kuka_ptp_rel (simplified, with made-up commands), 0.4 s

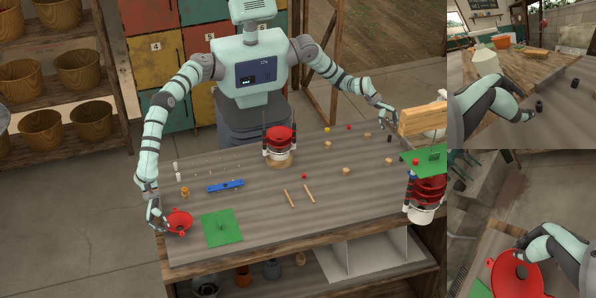R joints 89 60 -142 44 -149 -31 58, 668 -508 57, 69 60 -40, 18 -68 -71, 0, tips 13 35 104, 19 44 105, 5 45 105. L joints -7 41 20 129 46 -99 122, 405 478 70, 56 -16 -81, -27 -96 0, 18, tips 12 -18 105, 13 -60 105, 5 -37 62. Torso joints 270. Base. Camera 1873 -493 1306, -78 14 -62, 24 97 -8

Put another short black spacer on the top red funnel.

R: PTP_REL {A1 7.90, A2 2.94, A3 -4.03, A4 5.83, A5 -2.57, A6 -2.87, A7 0.76}
R: SET_index({index_x 0.1, index_y -1.1, index_z -0.6})
R: SET_middle({middle_x -0.5, middle_y -1.1, middle_z -0.1})
L: GRIP(17.9)
